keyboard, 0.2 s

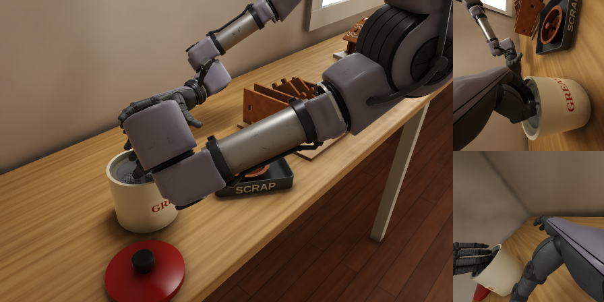R -151 404 691, -6 28 -96, -100 0 6, 96, tips 15 -38 107, 29 132 105, 5 134 106, -19 133 102, -45 125 81. L -154 391 525, -58 78 23, -32 4 -95, 12, tips 15 -33 124, 22 -60 126, 5 -59 125, -11 -53 122, -30 -55 110. Base. Camera 1321, 0 56 83, 100 1 0

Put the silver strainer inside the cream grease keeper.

R> thumb 0 3 2 index -1 -5 4 middle 0 -5 4 ring 1 -4 4 little 1 -2 4 L> x12 thumb -1 10 3 index 1 -7 2 middle 0 -2 1
